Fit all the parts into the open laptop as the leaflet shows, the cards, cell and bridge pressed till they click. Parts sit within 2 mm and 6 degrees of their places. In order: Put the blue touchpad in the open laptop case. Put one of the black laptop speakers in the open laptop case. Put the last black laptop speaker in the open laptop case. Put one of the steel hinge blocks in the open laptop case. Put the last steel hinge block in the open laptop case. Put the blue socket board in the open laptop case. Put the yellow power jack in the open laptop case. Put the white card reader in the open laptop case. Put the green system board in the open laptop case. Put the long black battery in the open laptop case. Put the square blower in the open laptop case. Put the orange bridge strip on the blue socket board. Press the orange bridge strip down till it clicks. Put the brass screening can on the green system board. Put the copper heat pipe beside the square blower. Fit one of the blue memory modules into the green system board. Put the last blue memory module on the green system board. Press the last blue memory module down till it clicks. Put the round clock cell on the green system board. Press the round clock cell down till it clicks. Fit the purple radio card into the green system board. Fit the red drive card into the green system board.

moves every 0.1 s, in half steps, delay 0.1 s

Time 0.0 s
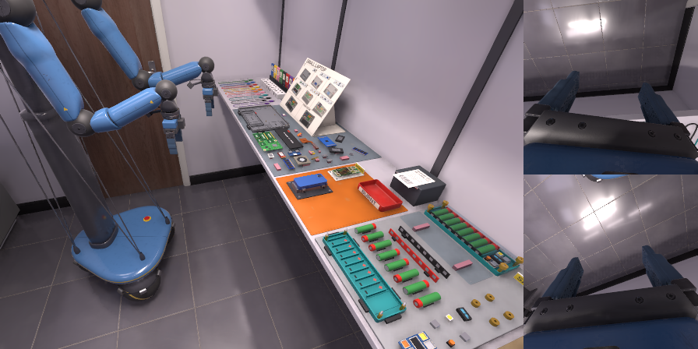C535 R417637488500600500495500600094e343603468 L436637582500600500495500600094e359597575

hold
R502500495500502500500 L498500501
R502500486500504500500 L496500505500498500500
R505498470501508497500 L490500507501494497500
R508498451501512497500 L486500512503490496500
R509498430500518496500 L480500517503488496500
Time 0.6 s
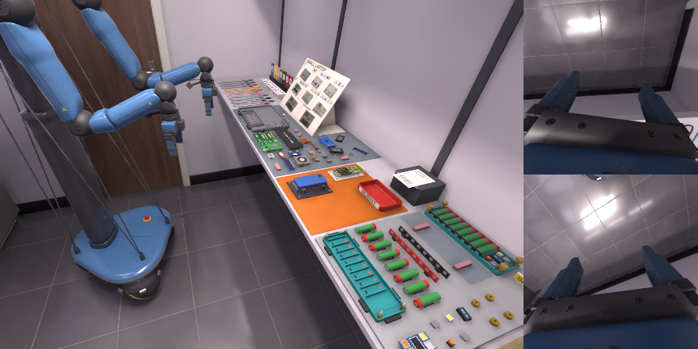C535 R418637483501600500499500600094e343603468 L435637583501600500491500600094e357597575

R509498412499524494500 L472500521504486494500
R504498402499526494500 L470498524504484494500
R498496400499526494500 L469498523504482494500
R494496400499526494500 L469498523504482494500
R487498399499526494500 L467496524504482494500
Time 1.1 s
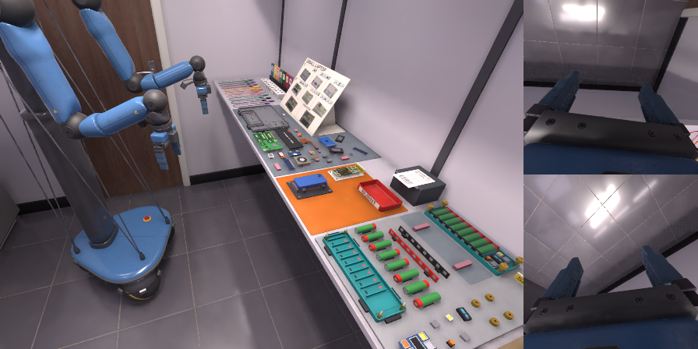C535 R419636458506600500522499597094e340604464 L427637589506600504476497597094e348601576

R480498400496528493500 L466494522504482494500
R474496401496528493500 L465494520504482494500
R467494405497526495500 L465494520504482494500
R462496407495526496500 L465492520504482494500
R455496408495528494500 L464490518504482494500
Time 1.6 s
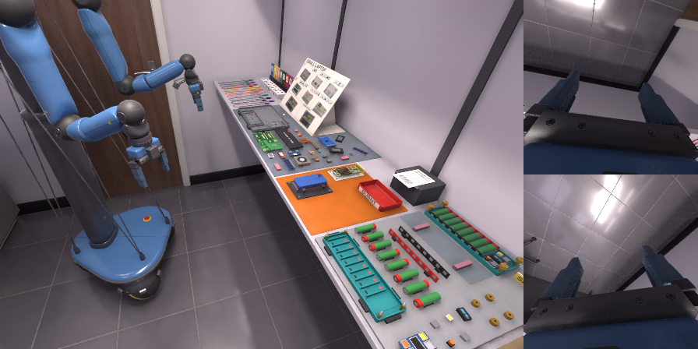C535 R412635431512599496546498589094e336604461 L417635595512599509460497591094e338603575

R452494410495528494500 L463490519504482494500
R446494416494526496500 L463490516504484494500
R440494418494526496500 L463488516504484494500
R436494423494528496500 L463486516503482492500
R431494427494528496500 L463486515503482492500
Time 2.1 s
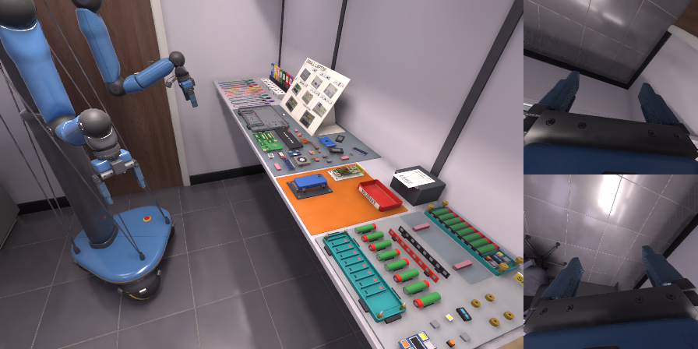C535 R397634407515598489567498574094e331605461 L407632600516598514445497583094e327604573

R427494432494528496500 L462486513504482494500
R425494437495526498500 L462484513504482494500
R431494448493524499500 L465484511502486495500
R441494459493520499500 L473486509502488495500
R455496474496514500500 L480490506501490497500
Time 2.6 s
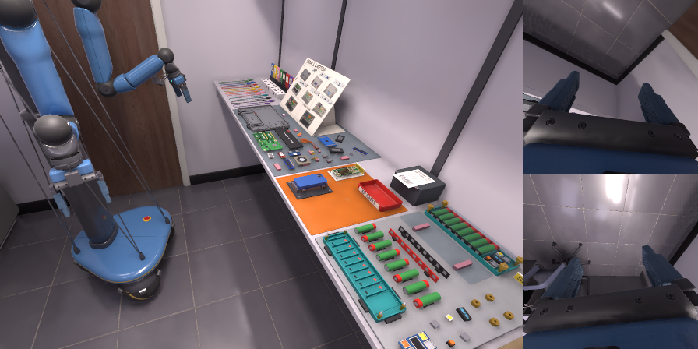C535 R378632390514597480583499555094e328605463 L397628603520596519432500573094e317604570

R472498485498510501500 L488494504502494499500
R486500491 L495498503
R495500496 L498500501
L500500500500500500500
hold
hold
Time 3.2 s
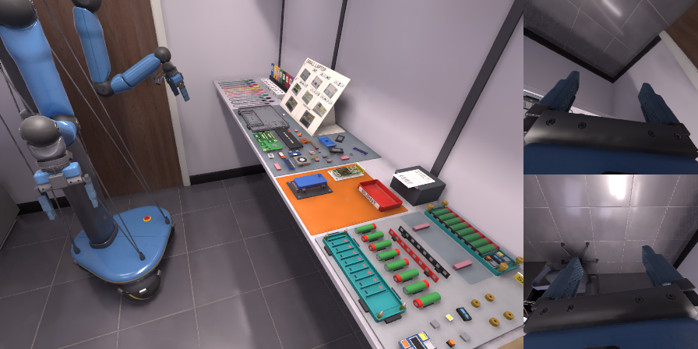C535 R372632387513597478586500550094e328605464 L395627604520596521429500571094e314604569

R500494500 L500494500
R500482500e499484503 L500482500e500484500
R500474500e497470504 L500474500e497470499
R500476500e497472504 L500476500e497472499
R498488501e499488503 L498488501e497486499
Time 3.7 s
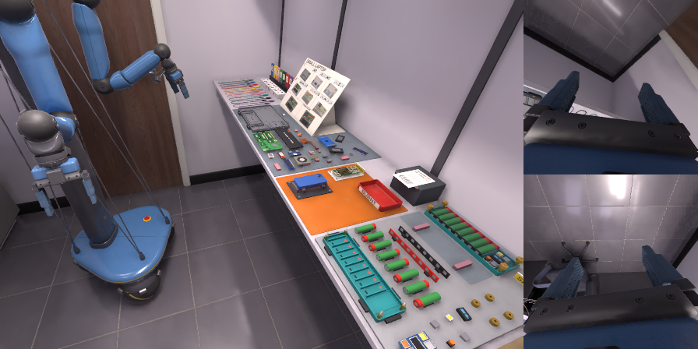C535 R373627387513597478586500550094e328600464 L395622604520596521429500571094e314600569

hold
L500500500
hold
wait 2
B501499500
B504497501
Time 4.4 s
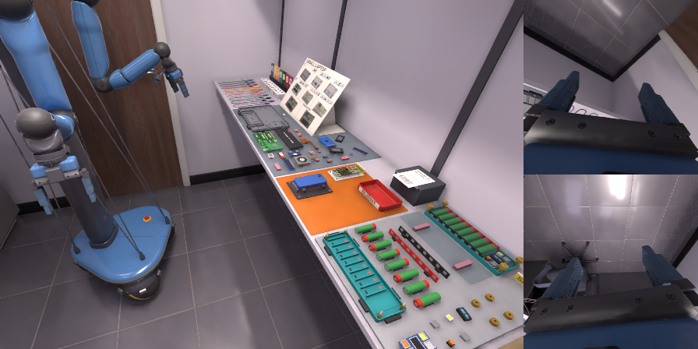C535 R372627387513597478586500550094e328600464 L395622604520596521429500571094e314599569

B507495501
B511492502
B514490502
B516488503
B519486503
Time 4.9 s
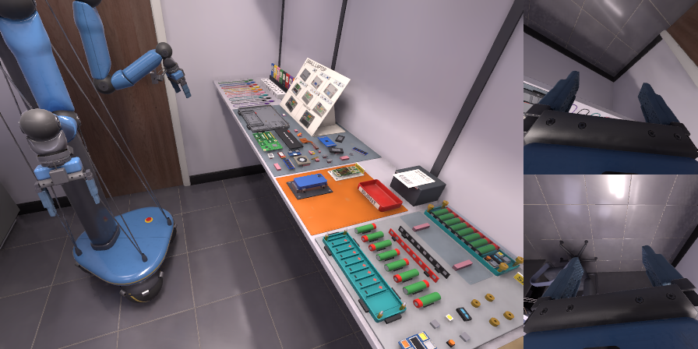C535 R378627384513597478586500551094e333600461 L399622601521596521429500570094e318599566

B522484504
B524482504
B526480504
B529478505
B532477506
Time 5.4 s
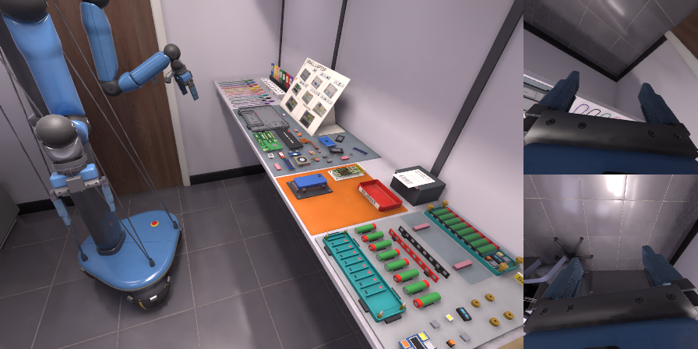C535 R392627377513597478585500552094e347600453 L411622594520596521428500569094e330599558

B534476506
B535474506
B537473506
B538472506
B539471506
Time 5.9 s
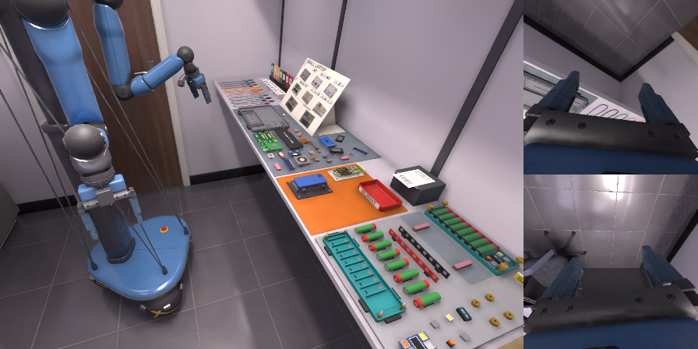C535 R418627365514597478584500554094e373600439 L431622583520596522426500567094e354599543

B541469507
B542469507
B543469507
B543469507
B544468508
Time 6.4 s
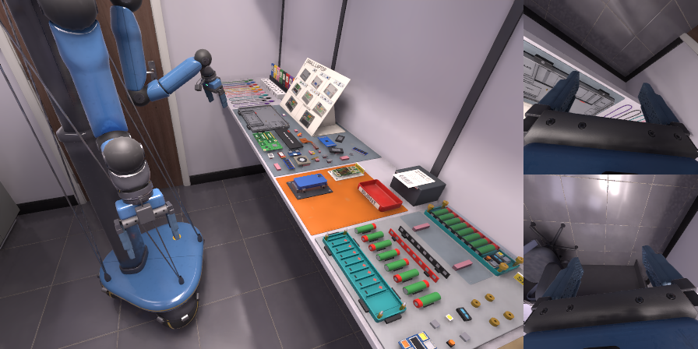C535 R444627353514597479583500556094e394600427 L451622571519596522425500566094e373599531

B543468508
B543468507
R500500500 B543469507
B542469507
B541469507
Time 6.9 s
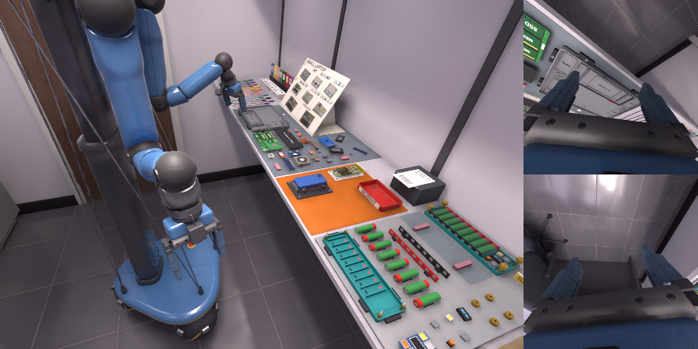C535 R474627341515597479581500558094e422600414 L475622559518596523423500563094e398599517

B540470507
B539472507
B538473506
B536473506
B534474506
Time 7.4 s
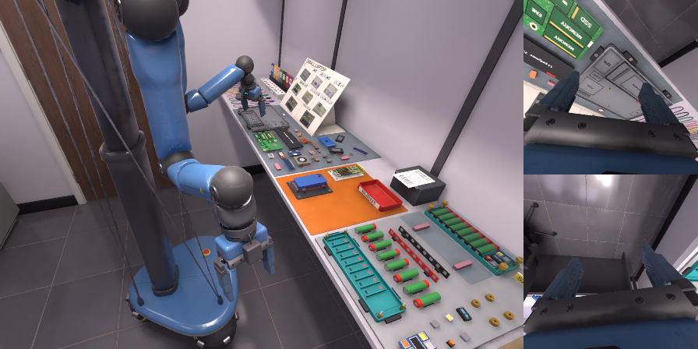C535 R502627330515597480580500561094e448600402 L497622549518596523421500561094e421599504

B532476506
B530478505
B528480504
B526482504
B523483504
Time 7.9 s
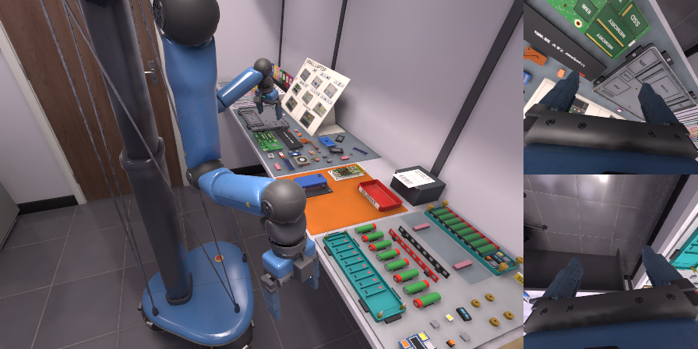C535 R526627322516597480578500562094e472600391 L516622540517596524420500560094e442599493

B520485504
B517487503
B514489502
B511491502
B509494502
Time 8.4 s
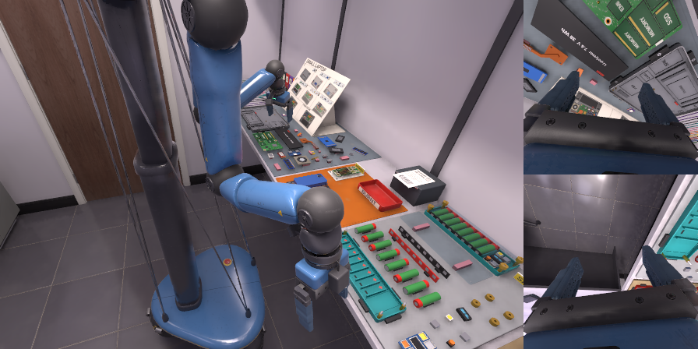C535 R538627318516597480578500563094e481600387 L526622536517596524419499559094e451599489

B506497501
hold
hold
hold
hold
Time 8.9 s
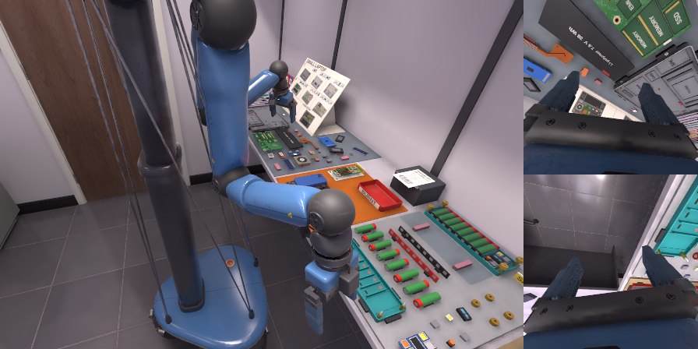C535 R541627317516597480577500563094e484600387 L528622535517596524419500558094e453599488

hold
hold
hold
hold
hold
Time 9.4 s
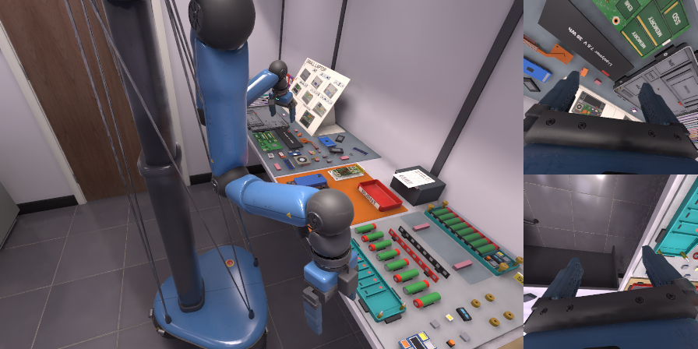C535 R541627317516597480577500563094e484600387 L528622535517596524419500558094e453599488

hold
L507500496500502500500
L520502494499506503500
L536506491498510505500
L552508487496514506500
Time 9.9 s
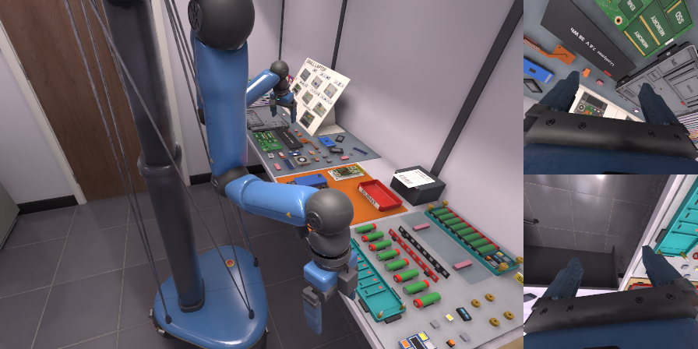C535 R540627317516597480577500563094e484600387 L530622534517596523420499560094e455599489

L570512480496520509500
L584514475494524510500
L590514474494526510500
L592514473494526510500
L591514471492526511500
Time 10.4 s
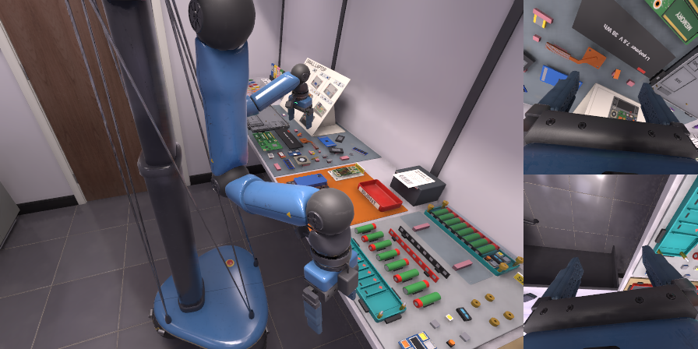C535 R541627317516597480577500563094e484600387 L550626529512598516434496575094e473599496

L586512474491526509500
L574510478491526509500
L561512482489526510500
L549520491490522507500
L538528496492520506500
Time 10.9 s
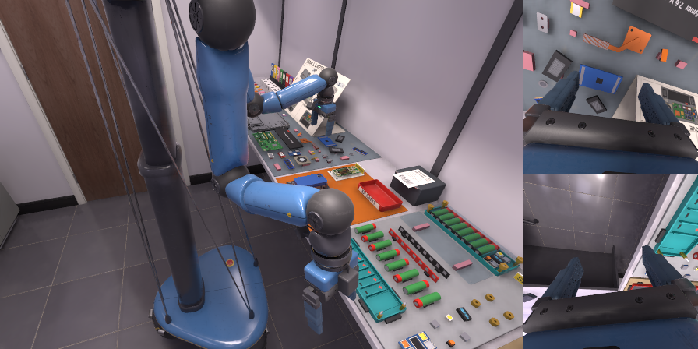C535 R541627317516597480577500563094e484600387 L572630522504600506455496589094e495593500

L528534502494516505500
L521534505495510503500
L512528505496506502500
L504518503
L500508500
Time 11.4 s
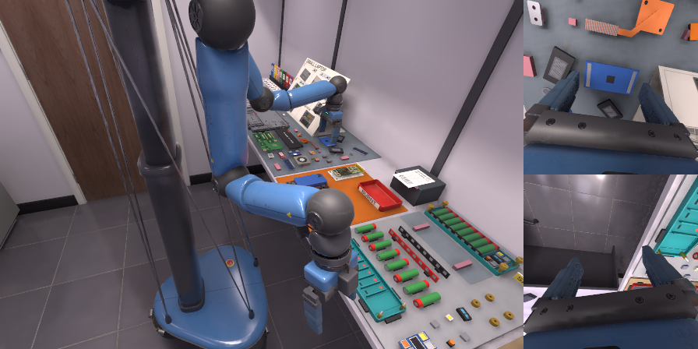C535 R541627317516597480577500563094e484600387 L579639523499600500467500594094e503589503

hold
hold
hold
L500502500
L500506500
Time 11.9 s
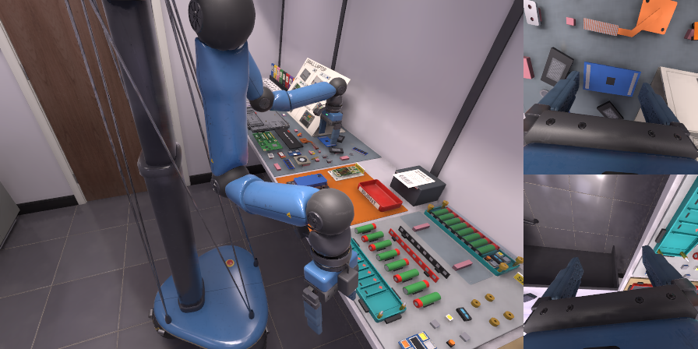C535 R541627317516597480577500563094e484600387 L579640523500600500467500594094e503589503

L500512500
L500514500
L500512500
L500506500
L500504500
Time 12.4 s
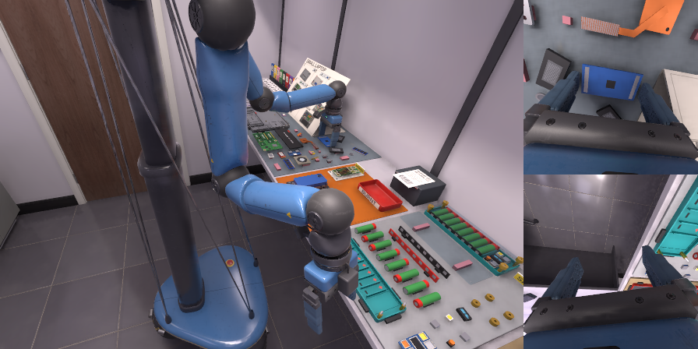C535 R541627317516597480577500563094e484600387 L580643523500600500467500594094e503589503

L500504500
L500504500
hold
L500502500
L500500500500500500493
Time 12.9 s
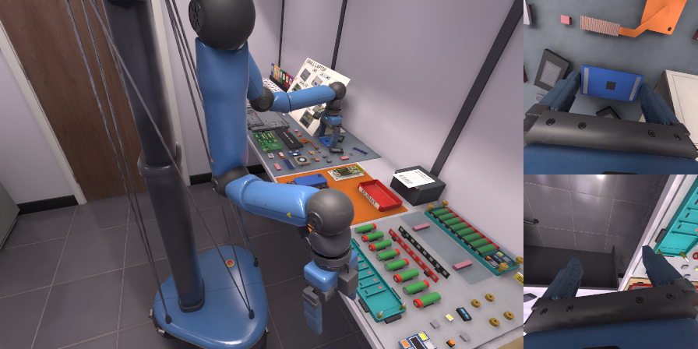C535 R541627317516597480577500563094e484600387 L580644523500600500467500594094e503589503

hold
hold
hold
hold
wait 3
L500490500
